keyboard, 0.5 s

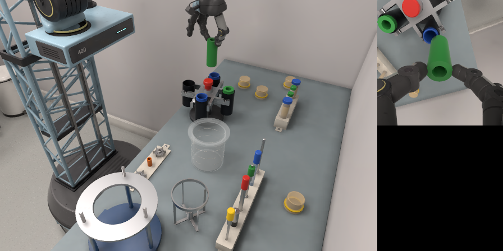R 86 452 1025, 11 99 10, -61 -1 79, 33, tips 0 -30 176, 30 98 175, 0 26 178, -30 94 177. Base. Camera 746, 0 65 76, 100 0 0

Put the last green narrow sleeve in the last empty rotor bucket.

> a76 f16 s56 e6 x15
